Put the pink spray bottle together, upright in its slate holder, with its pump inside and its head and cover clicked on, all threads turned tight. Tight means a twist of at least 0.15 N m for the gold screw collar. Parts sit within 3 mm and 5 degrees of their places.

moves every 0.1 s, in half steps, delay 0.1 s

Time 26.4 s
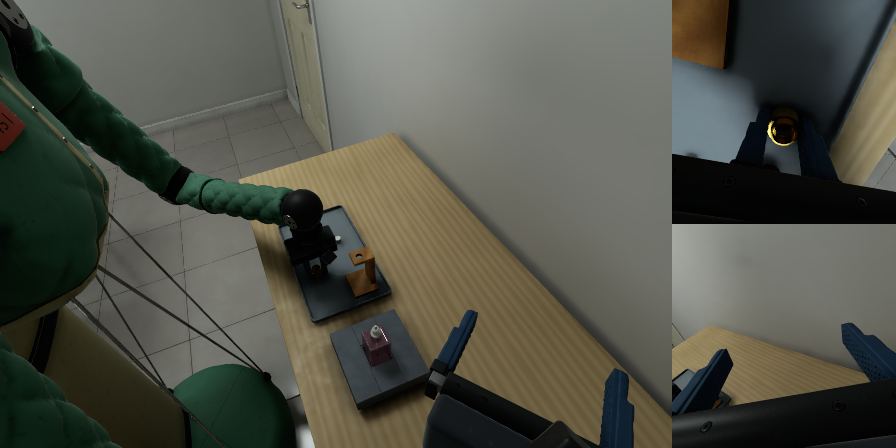C545 R537582290555519581583496445110e417656263 L468681391500600500407500464028e366653460

L496490502
L498476501
L500452496499502498500
L507424486499506498500e541496495
L517410468501512497500e564492487
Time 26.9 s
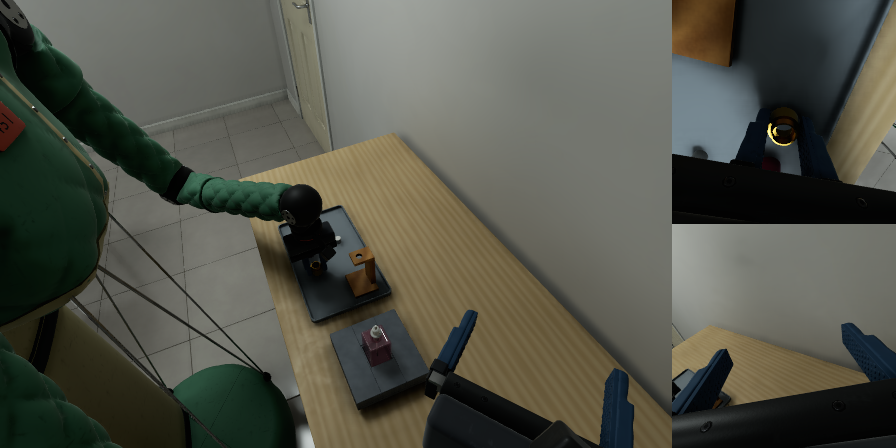C545 R537582290555519581583496445110e417656263 L469676391501600500407501464028e367653459

L528408450500518496500e583492476
L538420434499524494500e590492466
L545432420499526492500e597486463
L548444412499524492500e598482460
L551456409499524492500e595480453
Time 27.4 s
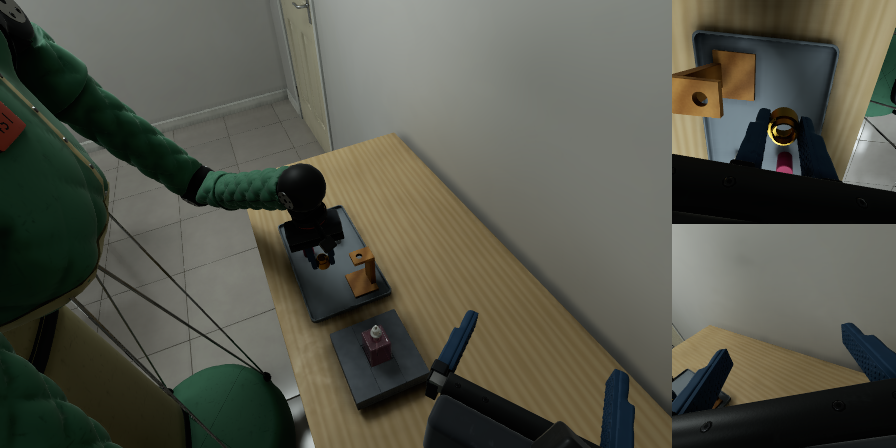C545 R538582290555519581583496445110e417656263 L477655377505600500402505481028e387650453

L552462406499526492500e588482447
L553466404496526491500e586478442
L553470404496524491500e581478442
L552470406497524493500e576474440
L548476412498520495500e568474441
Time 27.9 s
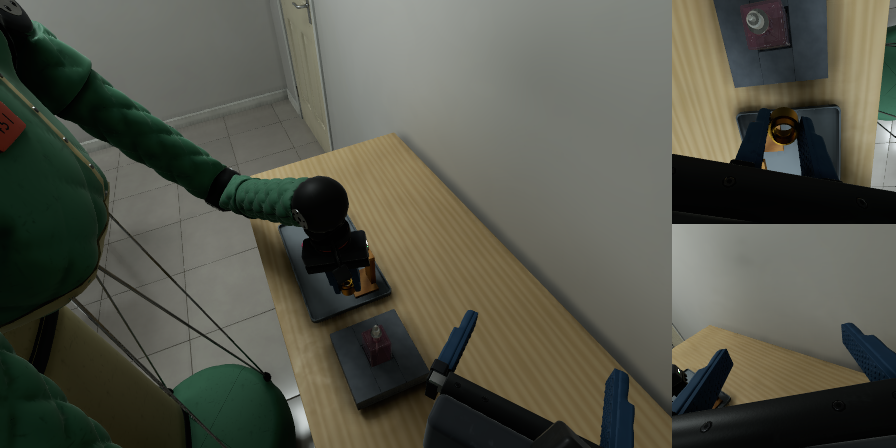C545 R537582290555519581583496445110e416656263 L491646352512599496401512503028e409645439

L541486425498512495500e553478448
L527498448
L514506472497502499500
L504510489
hold
